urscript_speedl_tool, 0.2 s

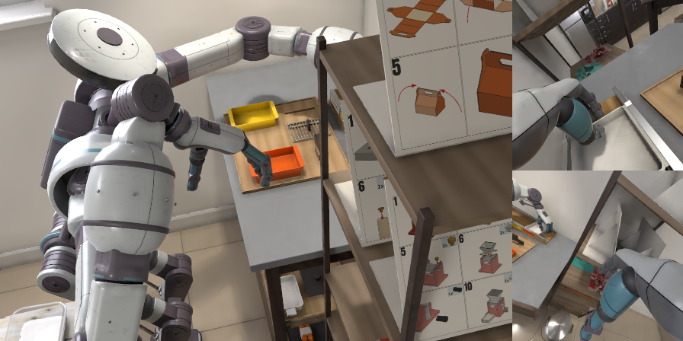R -132 733 789, 0 100 0, 100 0 8, 119, tips 21 -14 152, 30 130 154, 6 130 155. L 304 1123 1314, -3 100 -4, -16 3 99, 14, tips 21 -41 153, 34 -75 154, 9 -75 154. Base. Camera 2038, -7 67 74, 99 10 0

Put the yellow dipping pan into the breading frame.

speedl(in_tool([0.000, 0.000, 0.000, 0.00, 0.00, 0.00]), a=5) # right
rq_move(0) # right
set_thumb([0.000, 0.000, 0.000]) # right
set_index([0.000, 0.000, 0.000]) # right
set_middle([0.000, 0.000, 0.000]) # right
speedl(in_tool([-0.001, 0.027, -0.001, 0.00, 0.00, -0.04]), a=5) # left
rq_move(226) # left
set_thumb([0.000, 0.000, 0.000]) # left
set_index([0.000, 0.000, 0.000]) # left
set_middle([0.000, 0.000, 0.000]) # left
set_base([0.000, -0.002, -0.01])
